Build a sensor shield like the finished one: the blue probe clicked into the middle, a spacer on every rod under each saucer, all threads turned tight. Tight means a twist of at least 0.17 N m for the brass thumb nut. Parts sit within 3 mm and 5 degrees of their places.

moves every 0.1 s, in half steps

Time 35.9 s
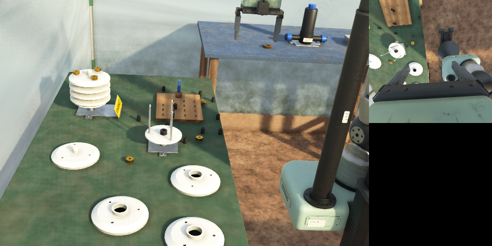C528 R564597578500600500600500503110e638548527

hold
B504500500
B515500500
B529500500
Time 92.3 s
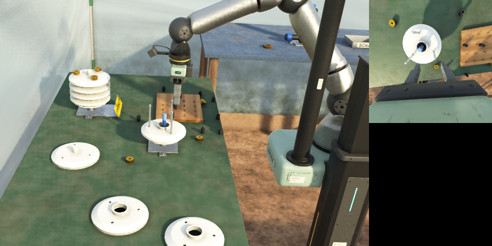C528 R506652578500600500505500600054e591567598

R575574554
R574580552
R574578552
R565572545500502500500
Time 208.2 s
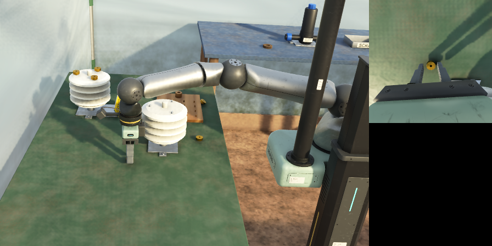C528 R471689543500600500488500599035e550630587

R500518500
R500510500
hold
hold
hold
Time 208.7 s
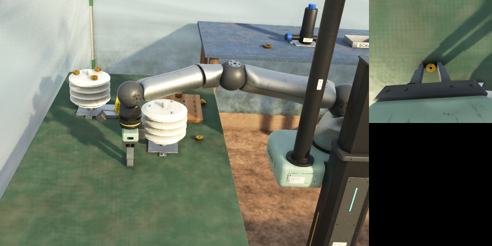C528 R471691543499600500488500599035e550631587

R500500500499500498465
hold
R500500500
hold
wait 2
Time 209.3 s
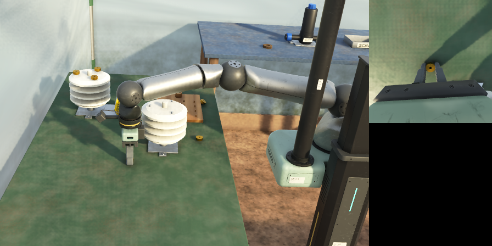C528 R471691543500600500488500599022e550631587

R500478500
R500454500
R500428500
R501412502500496500500e506462490
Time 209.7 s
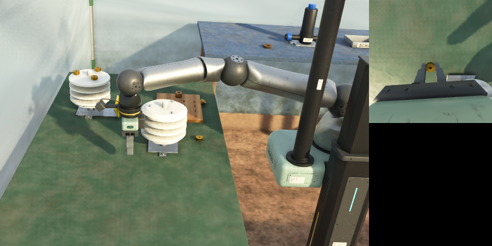C528 R471682543500600500488500599022e550626586

R504412507500476500500e506464494
R506424515500452500500e508466502
R509438520500436500500e510470513
R512450525500430500500e509476520
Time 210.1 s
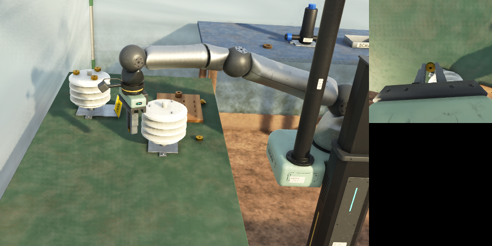C528 R473663546500600499451500587022e552619587

R514460529500428500500e509482527
R514464533500426500500e509484532
R516468532500426500500e510484533
R517472534502428499500e513486534
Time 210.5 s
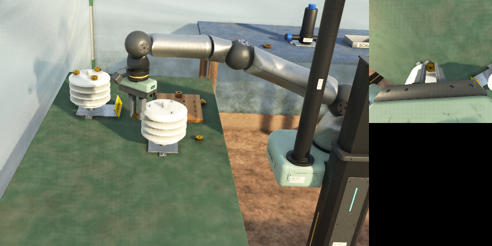C528 R476656553500600500412500548022e554615594

R516474537500428500500e515486538
R517474538500426500500e516490539
R519476542500426500500e515492542
R519478542500428500500e521480541
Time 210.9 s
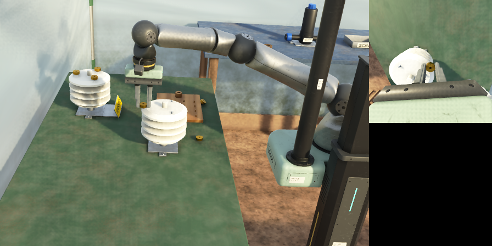C528 R480650562500600500400500494022e558613602

R522480547500428500500e525476543
R524488546500434500500
R516508532500456500500
R507524517500478500500
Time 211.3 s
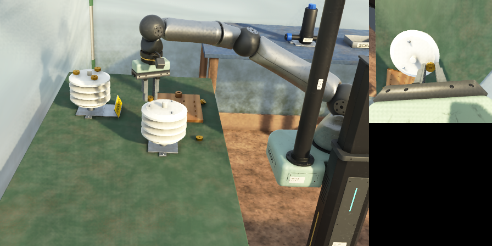C528 R484650570500600500411500455022e562610612

R503520505
R501506502500498500500
hold
hold
hold
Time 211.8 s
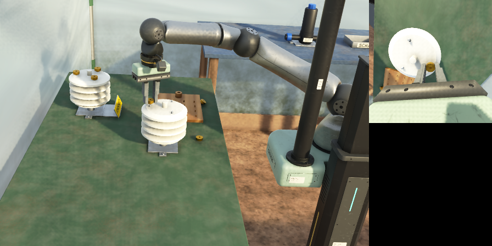C528 R485652571500600500412500453022e563611613

R500502500
R500506500
R500510500
R500510500
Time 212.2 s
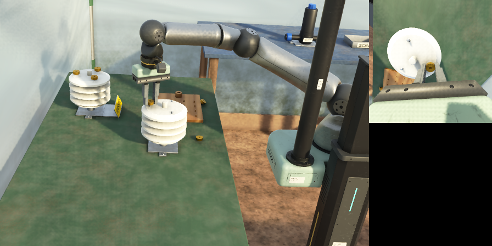C528 R484653571500600500411500453022e563611613

R500508500
hold
hold
R500504500500544500500e500500500
R500504500500590500500
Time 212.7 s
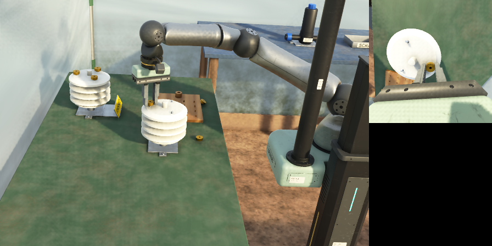C528 R484653571500600500406500465022e563611613

R500504500500608500500e504490500
R500504500500610500500
R500504500500610500500e502488496
R500504500500610500500
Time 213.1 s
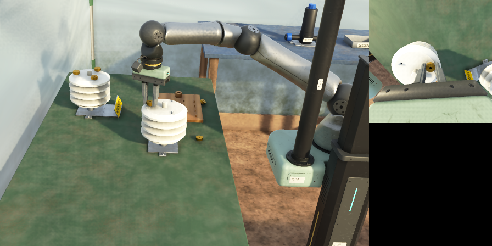C528 R484654571500600500411500545022e563608613

R500504500500610500500e502488496
R500504500500610500500
R500504500500608500500
R500504500500608500500e504488495
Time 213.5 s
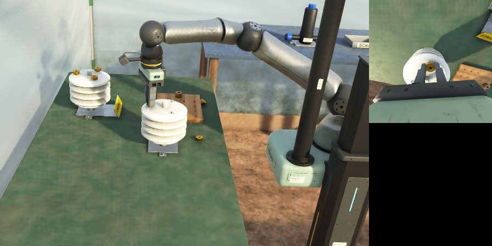C528 R484654571500600500472500596022e565604611

R500504500500610500500
R500504500500610500500e504486495
R500504500500608500500
R500504500500608500500e508484493
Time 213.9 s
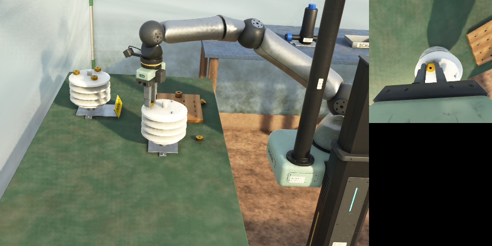C528 R484654571500600500552500585022e565601610

R500504500500610500500
R500504500500610500500e507484492
R500504500500608500500
R500504500500608500500e507484492
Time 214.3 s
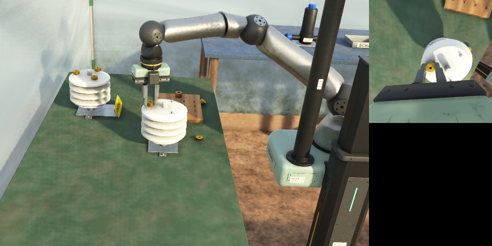C528 R484654571500600500598500520022e567597608

R500504500500610500500
R500504500500608500500e508484491
R500504500500608500500
R500504500500602500500
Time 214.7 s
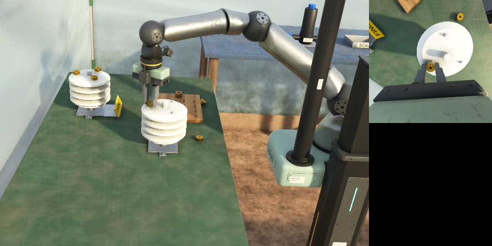C528 R484654571500600500581500441022e568593605

R500504500500564500500e506490494
hold
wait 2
R500500500500500500500
hold
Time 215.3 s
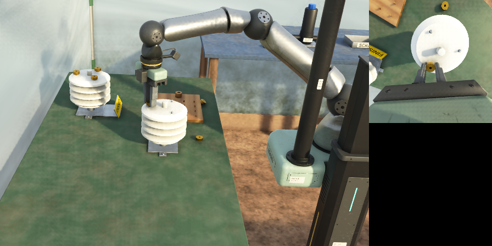C528 R484654571500600500561500421022e569592604

hold
hold
R500502500500450500512
R500504500500400500500e495516515
R500504500500382500500
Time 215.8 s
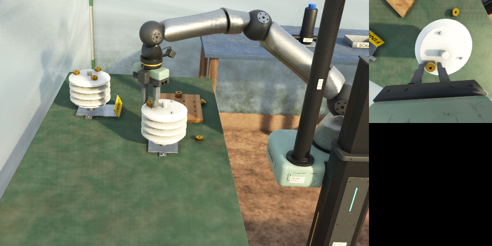C528 R485654571500600500585500448034e568594605

R500500500500380500500e494522517
R500500500500382500500
R499500503500382500500e495522515
R500500500500382500500
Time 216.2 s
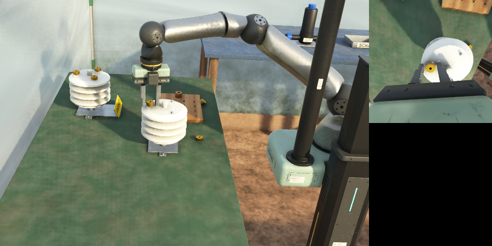C528 R484654571500600500594500535034e567598609

R500500500500382500500e494520510
R500500500500382500500
R500500500500382500500e494520510
R499500498500384500500
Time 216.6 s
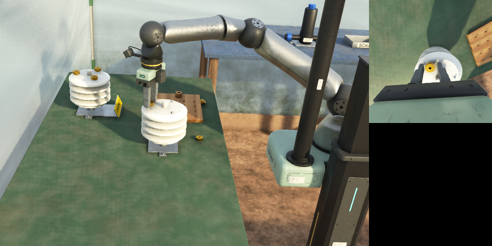C528 R485654571500600500531500595034e565602611

R500500500500382500500e493520508
R502498499500382500500
R500500500500382500500e494518506
R500500500500382500500
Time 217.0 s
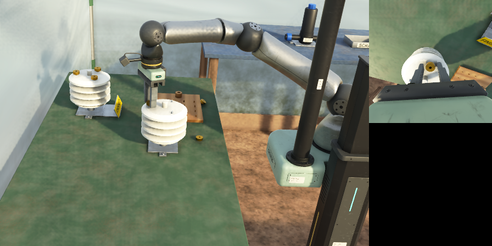C528 R485654571500600500455500589034e564606612

R500500500500382500500e494518506
R500500500501382502500
R500502500501382502500e494518506
R500498500500382500500
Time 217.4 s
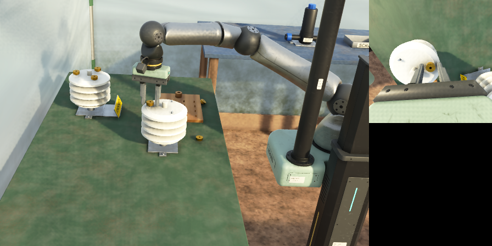C528 R485654571500600500400500510034e563610614

R500500500502384499500e495514499
R499500498500382500500
R500500500500382500500e495514503
R500498500500382500500
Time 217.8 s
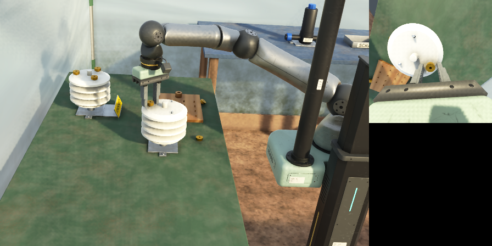C528 R484653571500600500430500428034e562613614

R500500500500390500500
R500500500500432500500
hold
R500500500500496500500
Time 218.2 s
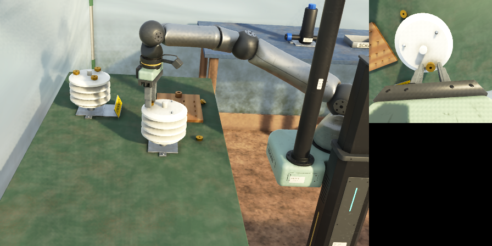C528 R485654571500600500475500403034e562613614

hold
hold
R500500500500552500466
R500500500500600500500e503488498
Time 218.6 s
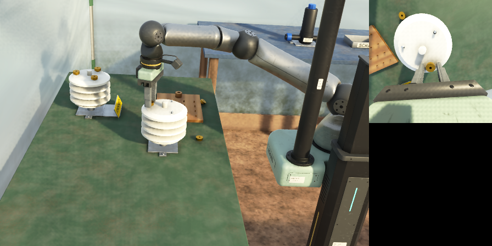C528 R484654571500600500461500408024e562612614

R500500500500616500500
R500500500500618500500e503488498
R500500500500618500500
R500500500500618500500e505486497
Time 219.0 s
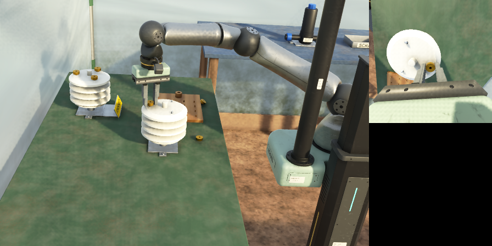C528 R484654571500600500404500471024e563609613

R500500500500618500500
R500500500500618500500e505486497
R500500500500618500500
R500500500500618500500e506482494
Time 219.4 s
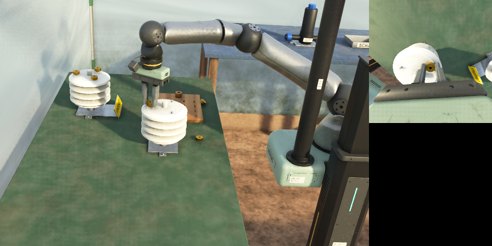C528 R484654571500600499418500557024e564606612

R500500500500618500500
R500500500500618500500e505484493
R500500500500618500500
R500500500500618500500e504482491
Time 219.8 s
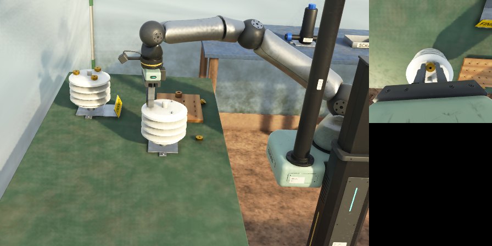C528 R484654571500600500482500598024e566602610

R500500500500618500500
R500500500500618500500e506482490
R500500500500618500500
R500500500500618500500e505482488
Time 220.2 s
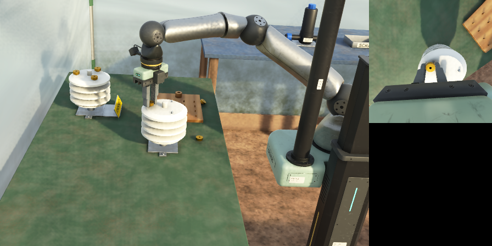C528 R484654571500600500574500568024e567597608

R500500500500618500500
R500500500500618500500e506482487
R500500500500618500500
R500500500500618500500
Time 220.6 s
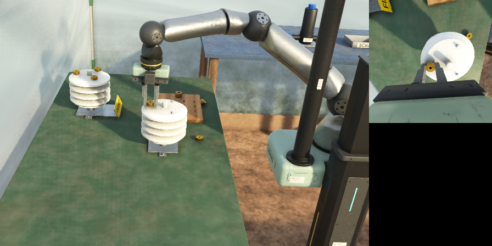C528 R484654571500600500599500484024e568593605

R500500500500618500500e504484484
R500500500500610500500
R500500500500568500500
hold
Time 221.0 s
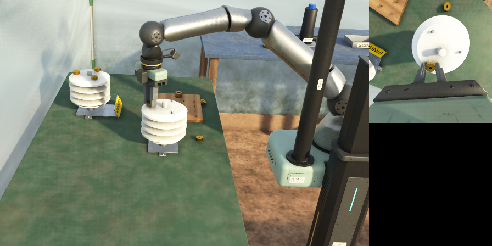C528 R484654571500600500562500422024e569590602

hold
R500500500500500500500
hold
R500500500500492500510
R500500500500450500500
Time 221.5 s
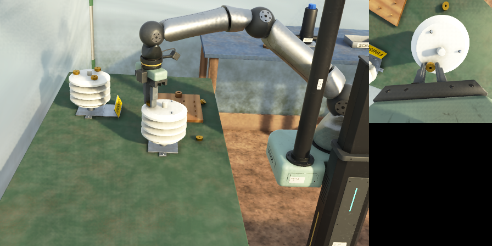C528 R484654571500600500562500422024e569590602

R500500500500406500500e494518517
R500500500500386500500
R498500501500384500500
R500500500500382500500e492522518
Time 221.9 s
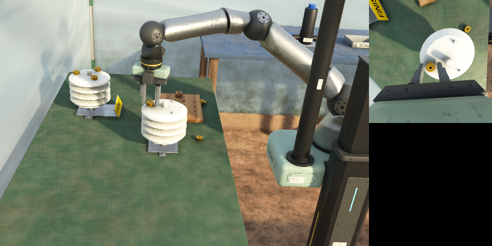C528 R484654571500600500600500490034e568593605

R500500500500382500500
R501500502500382500500
R502500499500382500500e492522514
R499502498500382500500
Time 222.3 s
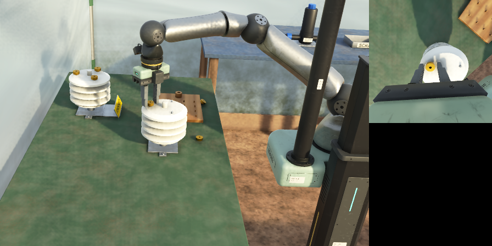C528 R485654571500600500569500572034e567598609

R498502501502382499500e492522509
R500500500502382499500
R500500500500382500500e494520510
R500500500500384500500
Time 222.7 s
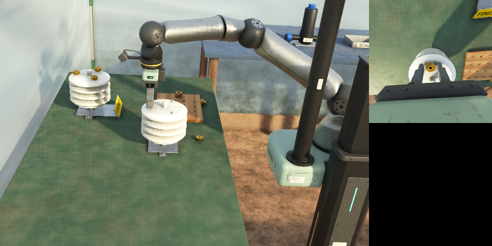C528 R484654571500600500498500600034e565602611

R500500500500384500500e493520508
R499500498500382500500
R501500502500382500500e494518506
R502500499500382500500
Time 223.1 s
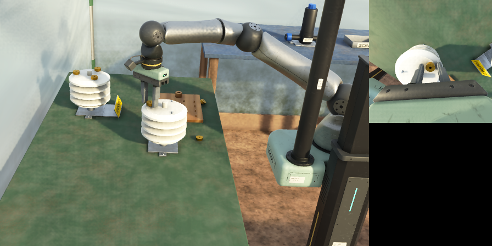C528 R484654571500600500421500561034e564606612

R500500500500382500500e493518504
R500500500500382500500
R500502500500382500500e496516505
R500500500501382502500
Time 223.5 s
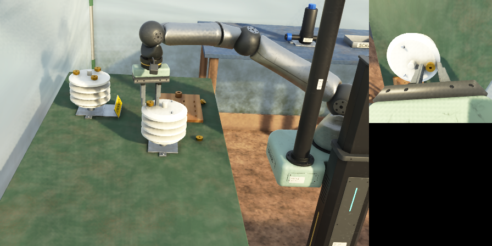C528 R485654571500600500406500466034e563610613

R500500500501382502500e493518504
R500500500500382500500
R500502500500390500500
R500500500500432500500
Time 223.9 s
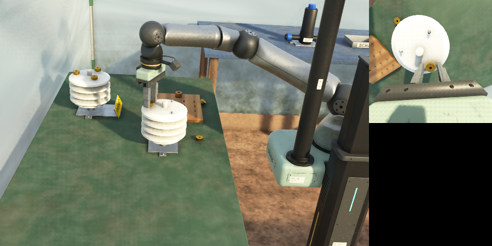C528 R485654571500600500466500406034e562612614

hold
hold
R500500500500500500500
hold
R500500500500508500466
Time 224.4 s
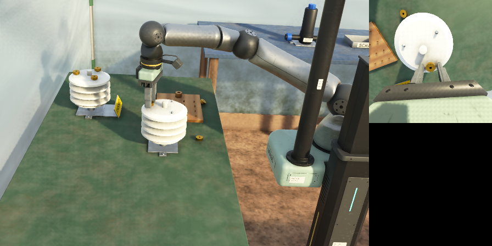C528 R484654571500600500476500403034e562612614

R500500500500550500500e500500500
R500500500500594500500
R500500500500614500500e503490498
R500500500500618500500
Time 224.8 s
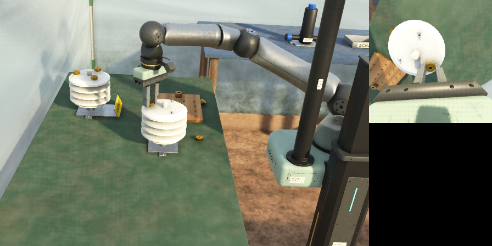C528 R484654571500600500426500433024e563611613

R500500500500618500500e503488498
R500500500500618500500
R500500500500618500500e502486496
R500500500500618500500
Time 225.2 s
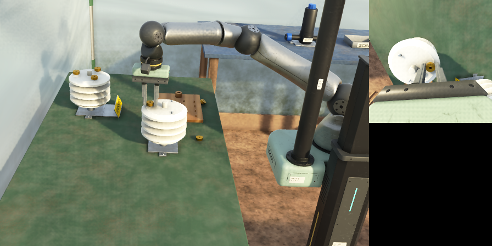C528 R484654571500600500401500516024e564608613

R500500500500618500500e506484494
R500500500500618500500
R500500500500618500500e503484494
R500500500500618500500
